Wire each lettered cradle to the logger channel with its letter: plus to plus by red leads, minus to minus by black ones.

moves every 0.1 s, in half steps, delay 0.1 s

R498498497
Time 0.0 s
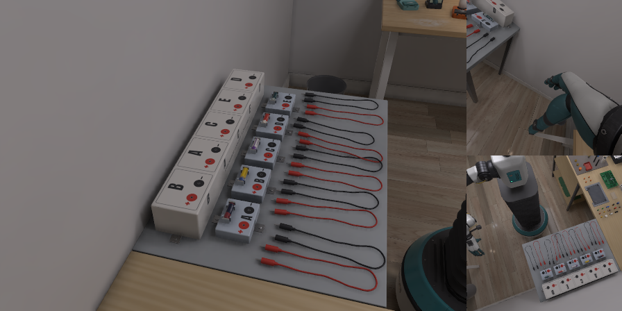C539 R653626614500600500405500532096t515488623i521606624m504606625r487607622l472604602e757586606

Rm500498500
Ri498500500m500481499r500489501l500498501
Ri496500500m500456485r500458494l502476507
Ri495500500m502444462r502436467l506446496
Rm502457456r503447447l507438468
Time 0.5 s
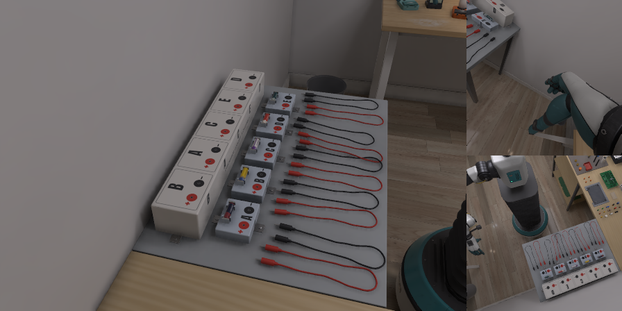C539 R653626614500600500405500533076t515488623i517605624m505554601r488552605l476565606e757586606

Ri498500500m502481467r502475452l504461454
Rm501495486l501487464
Rm500498493l501500483
Rm500500495l501500495
Rr500500499l501500496 B501501503
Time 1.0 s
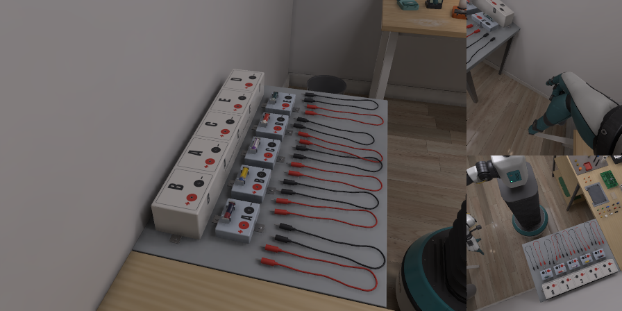C539 R653626614500600500405500532072t515488623i516605624m506543575r490540567l479539561e757586606

Rl500500498 B504505510
B508511521
B511517531
B515522541
B518526549
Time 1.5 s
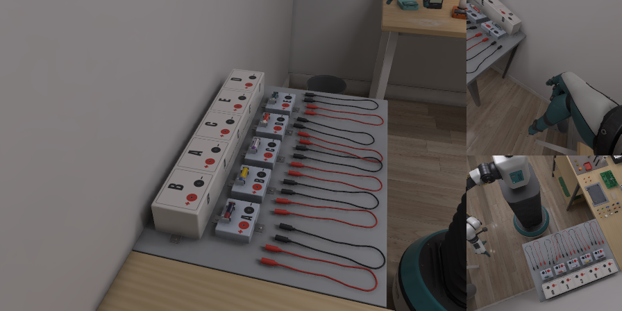C539 R632625599500600500402500522072t515488623i516605624m506544574r490540566l478539560e739586603

B521530557
B523534564
B524538570
B525540574
B527542579
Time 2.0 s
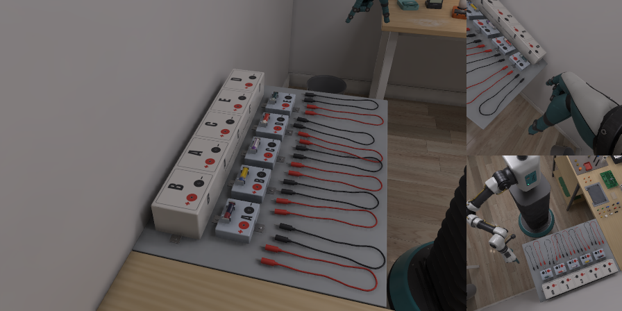C539 R591626562500600500400500499072t515488623i516605624m506544574r490540566l478539560e692586588

B527543580
B527543581
B527542579
R500496497 B526540575
B525539573
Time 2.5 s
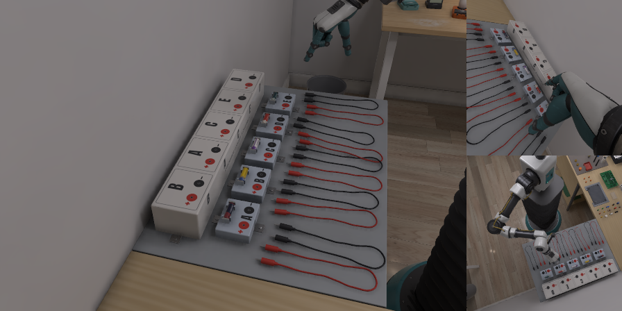C539 R554626500500600500405500470072t515488623i516605624m506544574r490540566l478539560e643586555

B523536568
B521532560
B519528552
B516524545
B513519536
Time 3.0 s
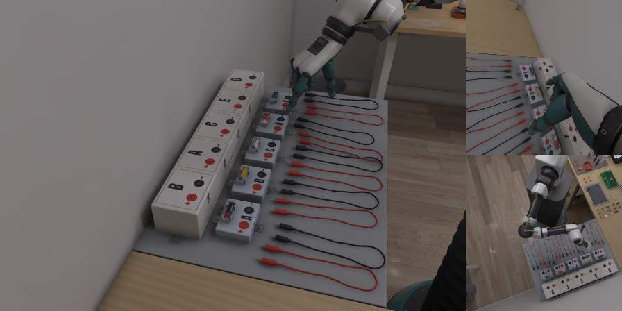C539 R539626445500600500414500448072t515488623i516605624m506544574r490540566l478539560e614585522

B510513526
B506508515
B502503506
hold
hold
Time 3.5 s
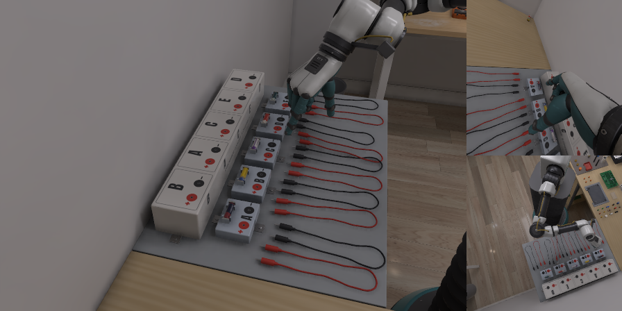C539 R537626437500600500416500445072t515488623i516605624m506544574r490540566l478539560e608585513

hold
hold
hold
hold
hold
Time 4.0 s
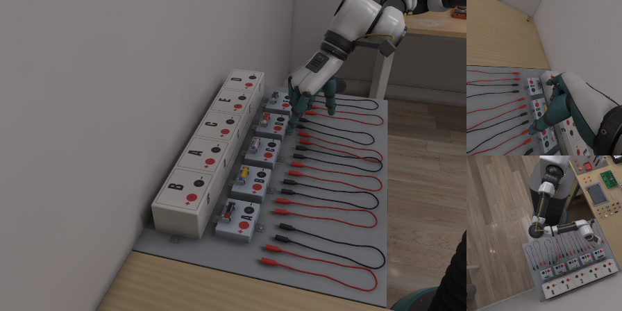C539 R538626436500600500416500445072t515488623i516605624m506544574r490540566l478539560e608586514

hold
R500498497
R500508497e500498503
R501524494e498502504
R501544494502500499500e499546498
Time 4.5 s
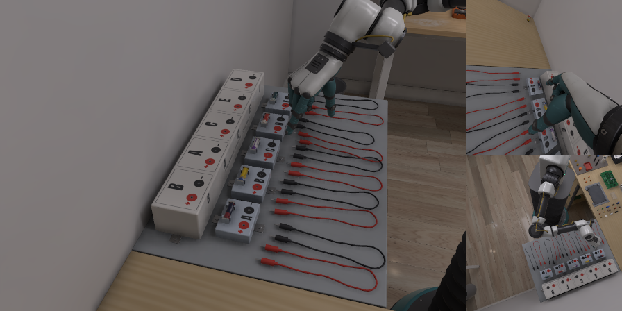C539 R538628437500600500416500445072t515488623i516605624m506544574r490540566l478539560e608586514

R500560493e501604484
R498560494500500497500e502606482
R498544494e497558492
R499542496502500499500e496540498
R502548496503500498500e496544498
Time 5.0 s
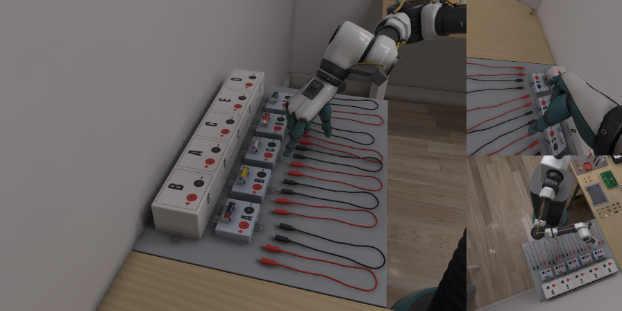C539 R538644436502600501416502445072t515488623i516605624m506544574r490540566l478539560e608606511

R500552497e495548496
R499550496502500496500e496540498
R499538496e488478514
R500518497e486458515
hold
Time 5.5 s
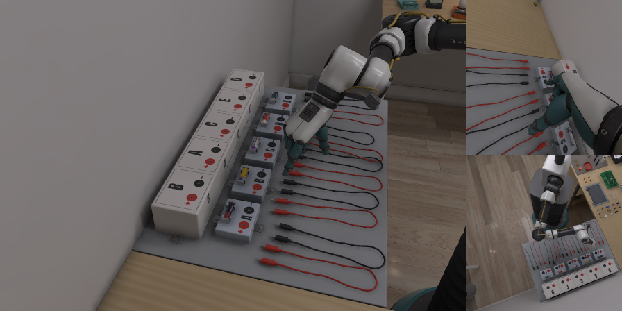C539 R537655436505600502416505445072t515488623i516605624m506544574r490540566l478539560e606609512

hold
hold
hold
hold
R494502495499496506500t500509501i499491501e503544490
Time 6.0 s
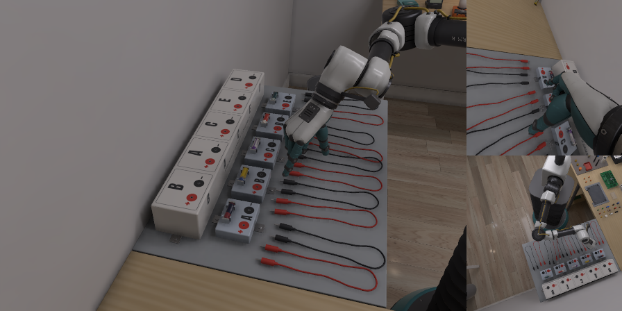C539 R537654436504600502417505445072t515488623i516605624m506544574r490540566l478539560e606608512

R486502488499490513500t500512501i499489501e507590475
R475504476502484523500t500513501i500487501e512630452
R467508467505480531500t500512500i500487500
R462510458507478534500t500513500i500487500
R461510449511476539500t500513500i500488500
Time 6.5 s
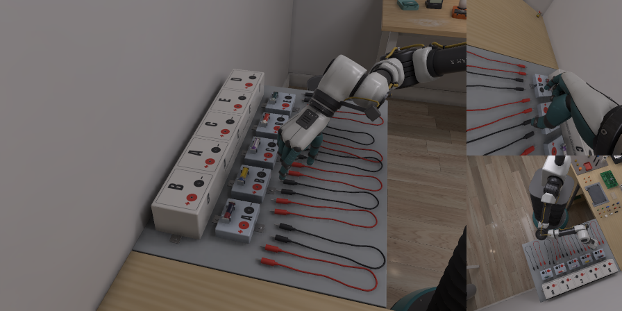C539 R528656429480598504428488432040t515508624i515584625m506544574r490540566l478539560e608639498

R462512441515476538500t500512500i500487500
R465516431522474538500t500511500i500488500
R470518421527472537500t500509500i500488500
R476528409532470534500t500509500i500495500
R482536402535470532500t500507500i500495500
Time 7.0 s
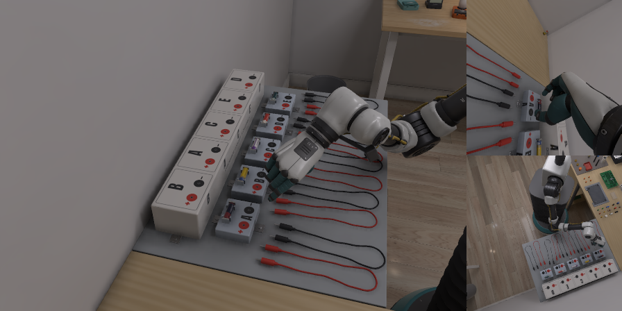C539 R518661409448584515452486414018t515523624i515569625m506544574r490540566l478539560e613662459

R489546407533472525500t501507498i501490498r500501499l501500499
R496550419528474522500t500499500i500499500l501500500
R499548437522478516500t500510497i501490497l500500499
R502544454517484513500t499497501i499503501l500500501
R502538472510490507500t501508498i501492498l500500499
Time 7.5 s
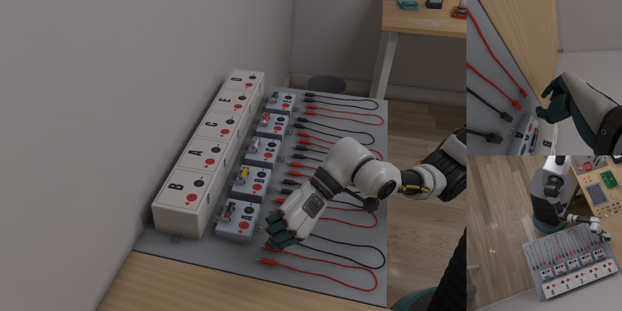C539 R516672393434572520469499405007t515531623i516561624m506544574r490541565l478539559e621666434

R504532485505494504500t500496502i499506502l501500500
R504522495t500498501r500500501
R503514498
hold
R502498499
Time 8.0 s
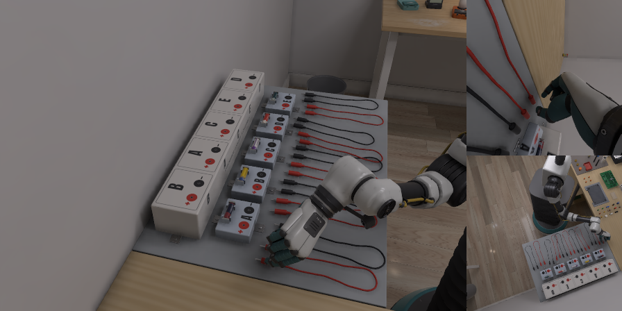C539 R516678391432571520472500404013t515527624i515566626m506544574r490541566l479539559e623667433

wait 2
R503496500
hold
R504494499
R504492499
hold
R503496500
hold
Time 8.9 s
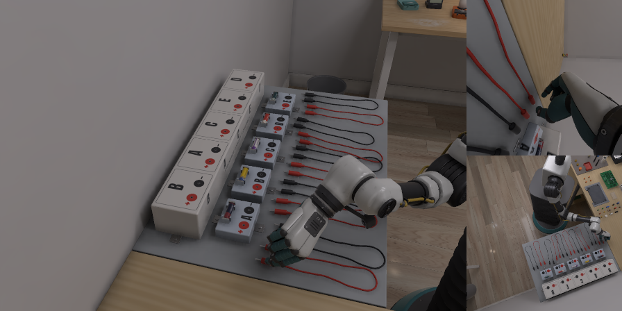C539 R516678391432571520472500404013t515527624i515566626m506544574r490541566l479539559e623667433

hold
R499508498500502500500
R496520498500504500500
R496524498
R499520498500502500500
R502518499
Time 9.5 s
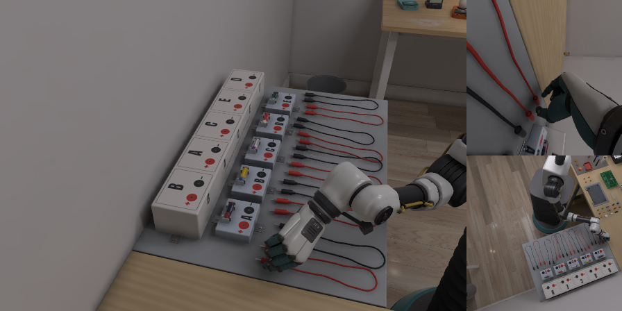C539 R515683391433571522470500405013t515527624i515566626m506544574r490541566l479539559e623667433

R502514499
R502508499
hold
hold
Rt501506500i501494500
R503504500
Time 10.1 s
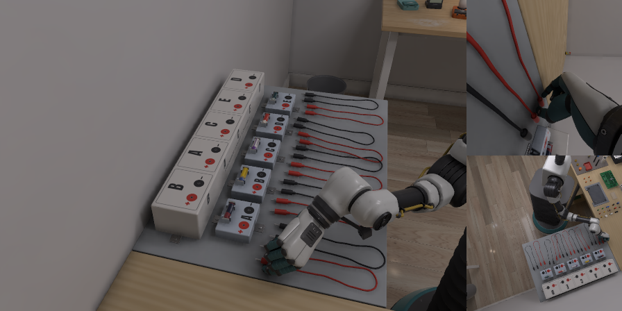C539 R515684391432570522470500405012t514528624i515566626m506544574r490541566l479539559e624667433

Ri501494500
Rt500505500i501492499
Rt500505500i501491499
hold
Rt500505500i501492499
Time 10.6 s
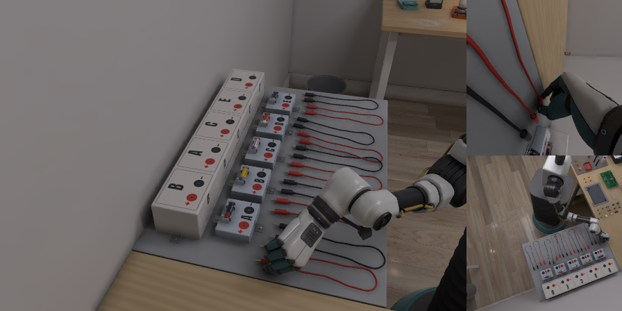C539 R515684391432570521470499405002t515535625i515561626m506544574r490541566l479539559e624667433

Rt500504499i501493498
Rt501510496i502486495m500500498r500500497l500501498
Rt502516493i503480492m500500497l500500497
Rt502517493m500500497r500500497
Rt502517494i503480492m500500497r500500497l501500497
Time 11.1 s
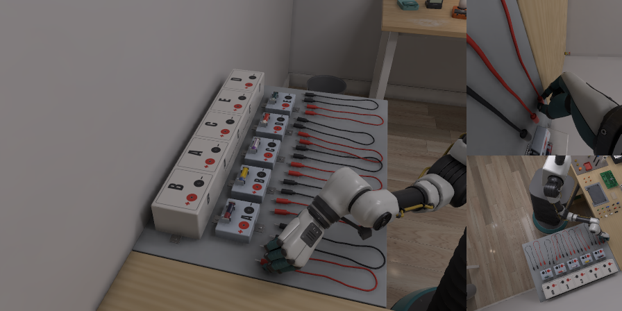C539 R515684391432570521470499405000t515537624i515559626m506544571r490540563l479539557e624667433

Rm500500497r500500497
Rm500500497l501501498
Rm500500497r500500497l500501498
hold
Rm500500497r500501497l500500498
hold
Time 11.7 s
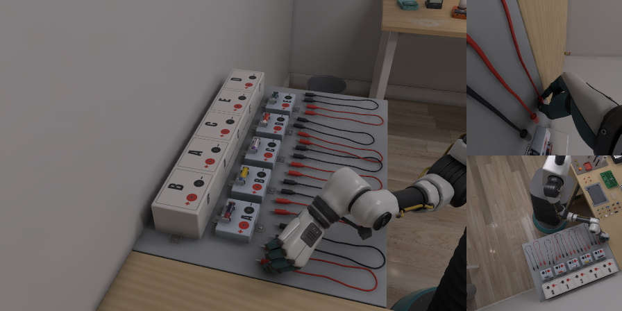C539 R515684391432570521470499405000t515537624i515559626m506545566r490541558l479540552e624667433

Rm500500497r500501498l500501498
hold
Rm500500497r500501498
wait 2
R504496502
R502486503499500498500
R500466507489500495500
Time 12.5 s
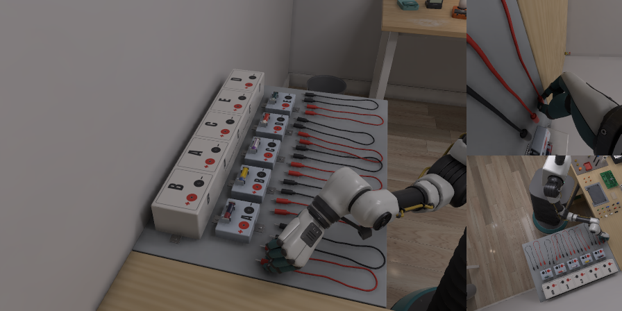C539 R515684391433571521470500405000t515537624i516558626m506545563r490542556l478541551e624667433

R498450511479502491500t501511496i502486495r499501500l500501500
R495450521464504484500t501507498i502490497
R493458527450504479500
R492468533445508475500t501509498m500500501
R492474533442510475500
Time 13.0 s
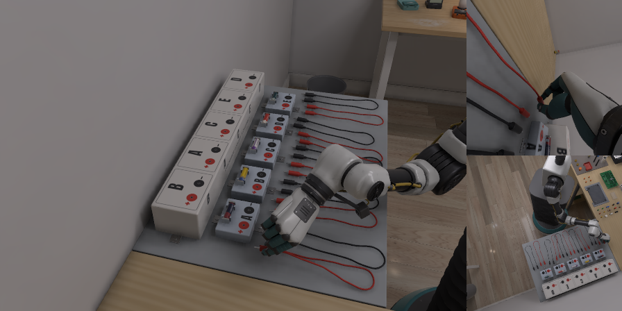C539 R514674396445583497464472411001t515535624i516558626m506545563r489543556l478542551e616665450

R494480529445514475500t501509497i501491497
R494482529445518475500
R494486529447522474500
R492490530450524475500
R492492530451526473500
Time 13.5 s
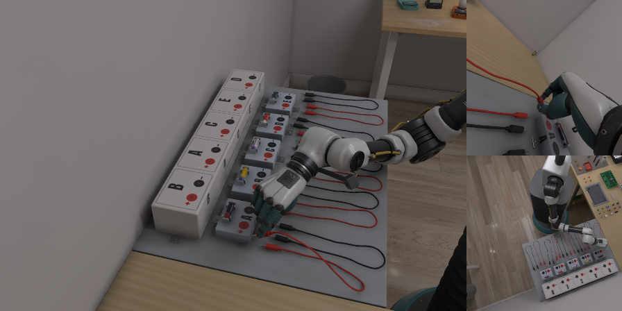C539 R512671403460584464441446439001t515535624i516558626m506545563r489543556l478542551e615661469

R493492527454530474500
R494494526456532473500
R494494526457534472500
R495494528462536471500
R497496527463540470500
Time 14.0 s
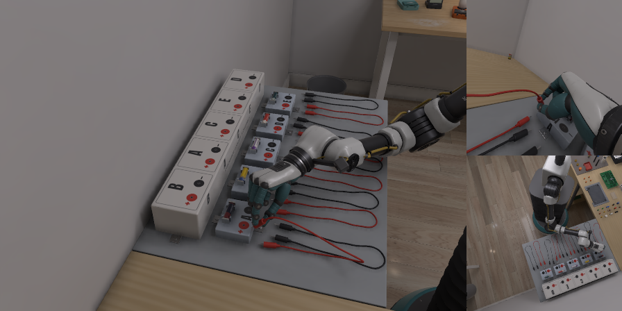C539 R510670409467575443416448481001t515535624i516558626m506545563r489543556l478542551e618661475

R496494525465542468500t501510497
R495494523468542466500t502512496i502489496
R495494523473544465500t501510497i501490497m500500499
R495494523474546464500t501509497i501491497
R492492520477546465500t501510497
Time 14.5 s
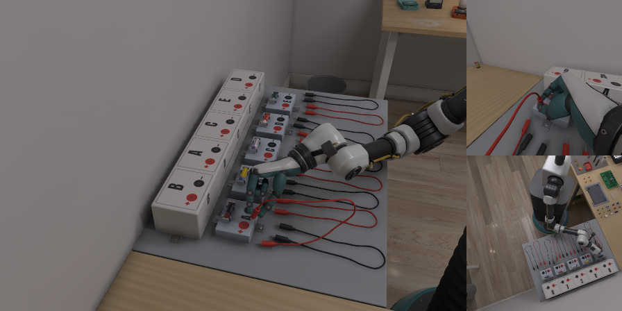C539 R508669416464568436407476527001t515535624i516558626m506545563r489543556l478542551e620663473

R491494514481544467500t502512497i502488496
R484498499489534474500t501513496i502487496
R481502484493522483500t502515495i503485495
R485502479497510492500t501513496i502487496
R491500484t501509497i501491497
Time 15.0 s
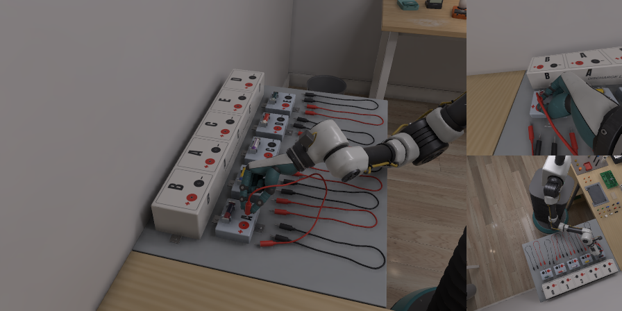C539 R504669416462569438414499552000t515536624i516558626m506545562r489543556l478542551e615663461

R497496492m500500501
Ri502490497
Rt501509498
hold
hold
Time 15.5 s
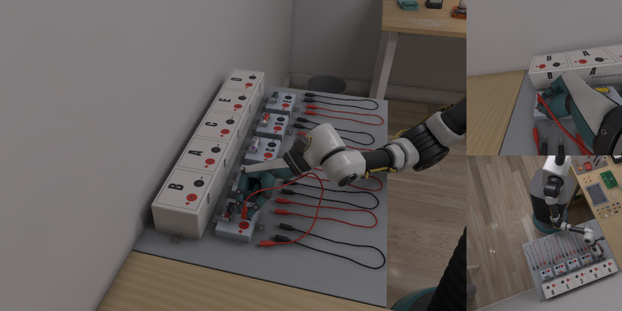C539 R503670414462569439415499552001t515535625i516558626m506545563r489543556l478542551e614663460

hold
hold
R500504500503500490500
R498510501506500481500
R498510501
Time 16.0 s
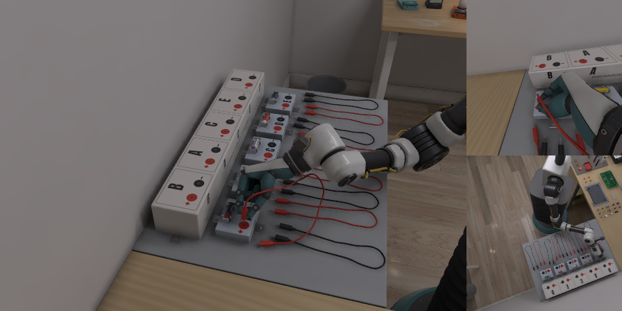C539 R503671414465572440415502552001t515535625i516558626m506545563r489543556l478542551e612662458

R501508502
R503506500502500499500
R503502500
hold
R502498499
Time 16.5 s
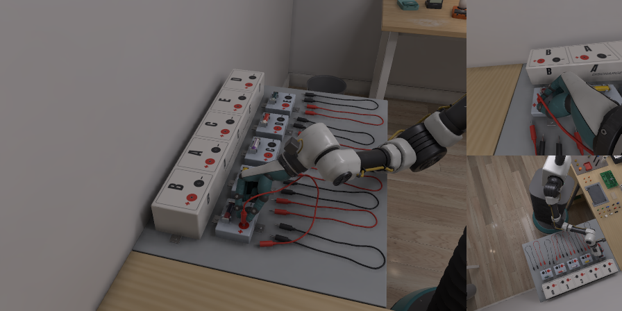C539 R503673415468574441415505552001t515535625i516558626m506545563r489543556l478542551e612662458

hold
hold
hold
R502500499501484502500t501512496i502487496
R500504500502468503500t501513496i502486495
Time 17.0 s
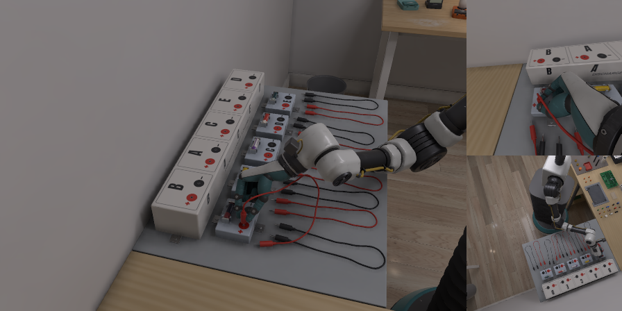C539 R503673414469574441414505551001t515535625i517558626m506545563r489543556l478542551e611662459

R498504504502460503500t501514495i502485494
R497502502501460502500t501517494i502483493
R496502501500462500500t501519493i502481492m500501499
R497502500500466500500t501522492i503479491
R502502499500490500500t502524491i504477490
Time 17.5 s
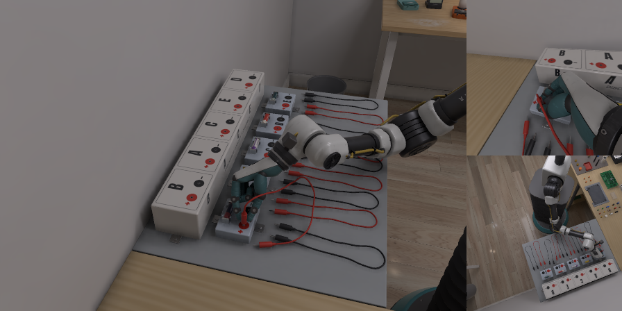C539 R502674415488574434402502520001t516535625i516556626m506545563r489543556l478542551e606656468

R507502500500520500500t502526489i505475488
R510500497500536500500
R509500496500540500500
R509500496500540500500
R508500497500538500500
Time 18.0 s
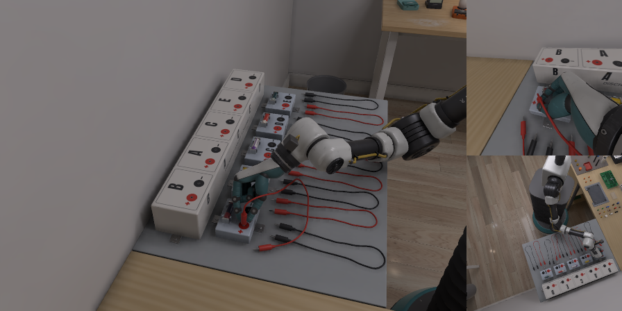C539 R503675415476574437408502539000t516536624i516557626m506546562r489543556l478542551e611661462

R506500498500524500500
hold
hold
R502500499500502500500t502525490i504475489
Rt501518493i503483492m500499503r500500502l500499501
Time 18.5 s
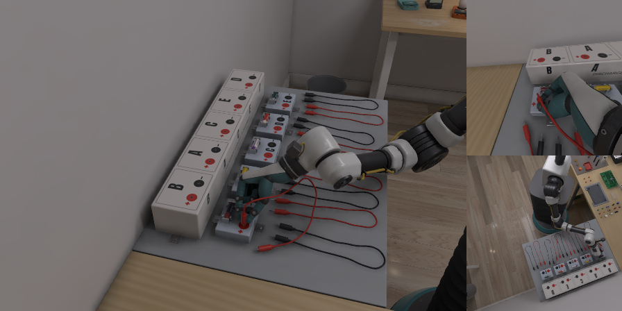C539 R503675415467574441414502551000t516536624i516557626m506546562r489543556l478542551e613663458

Rt500503498i500497498m500500505r501498506l501498505
R503500500t499493500i498507500m500499510
Rt499492500i499509500m500499505r500498507
Rt499492500i499509500m500500503l500500502
Rt500496500i500505500m500500502r500499503l500500502
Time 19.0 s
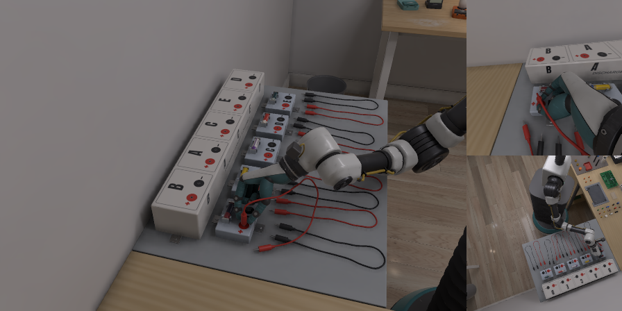C539 R503675415467574442414503552011t515529624i515565625m507544571r490540564l479540556e613663458

Ri500501500r500500502
Rt501501500l500500502
Rm500500502
R502494499t500501500
R502490499l501499501
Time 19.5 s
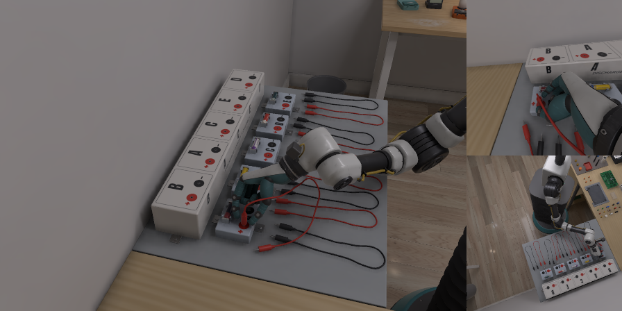C539 R503675415467574442414502552012t515528624i515566625m507544573r490540566l478540559e613663458

R502486499
R502474496m500499500
R503464493
R501470494
hold
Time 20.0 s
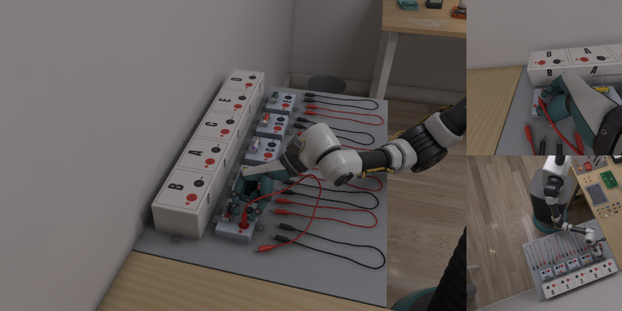C539 R503670414467574442414502552011t515528624i515566625m507543574r490540566l479539559e611662457

R503496500
hold
hold
hold
hold
